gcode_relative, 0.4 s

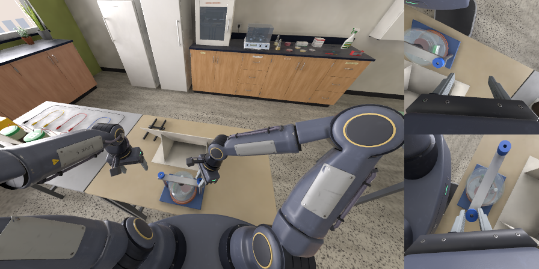R 292 15 171, -12 32 -94, 94 35 0, 28. L 324 295 212, 1 0 -100, -17 99 0, 80. Base. Head 1 48. Camera 50 2 744, 67 1 -74, 2 -100 0

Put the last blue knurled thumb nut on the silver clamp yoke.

T1 G91 G1 X-0.3 Y0.1 Z-2.8 A0.0 B0.0 C0.0 S14.1
